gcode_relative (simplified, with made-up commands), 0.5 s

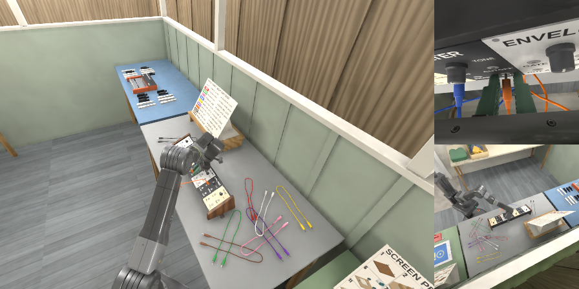R 677 134 80, -27 49 -83, -78 -62 -10, 16. Base. Camera -45 -315 1012, 70 30 -65, 41 -91 2

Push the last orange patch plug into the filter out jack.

G91 G1 X-4.2 Y3.0 Z11.0
